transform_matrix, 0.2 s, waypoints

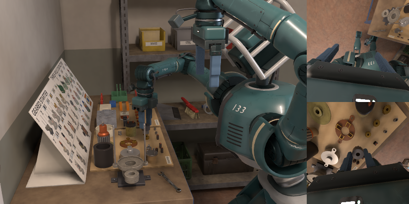R 359 -308 100, 0 0 -100, -69 -73 0, 34. L 263 187 417, 0 0 -100, 0 -100 0, 110. Base. Camera 502 987 625, -13 -94 -32, -99 14 -1
right matrix: 0.728 -0.686 0.002 0.359 -0.686 -0.728 -0.002 -0.308 0.003 0.000 -1.000 0.100; gripper: 0.034
left matrix: 1.000 0.001 0.001 0.263 0.001 -1.000 -0.004 0.187 0.001 0.004 -1.000 0.417; gripper: 0.110
base: 0.000 0.000 0.000

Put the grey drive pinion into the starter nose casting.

right matrix: 0.728 -0.686 0.001 0.372 -0.686 -0.728 -0.003 -0.269 0.003 0.001 -1.000 0.136; gripper: 0.026
left matrix: 1.000 0.001 0.001 0.263 0.001 -1.000 -0.005 0.187 0.001 0.005 -1.000 0.417
